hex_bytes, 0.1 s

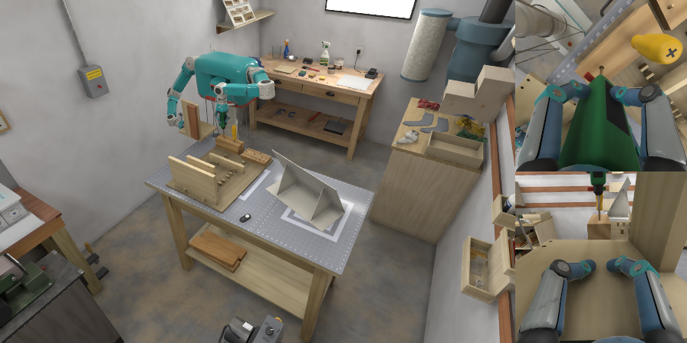R -458 1095 1810, 85 5 -52, -40 72 -57, 22, tips 0 -18 123, 18 0 123, 0 18 122, -17 0 123. L -225 946 1674, -3 100 -1, 88 2 -48, 35, tips 0 23 121, 24 0 121, 0 -26 122, -24 0 121. Base. Camera 2123, 0 63 77, 100 0 0

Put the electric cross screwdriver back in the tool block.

800800800800800800F218008008008008008008008008008008008007FB7F9813800800800D6F800800800800800800800800800800800800800800800
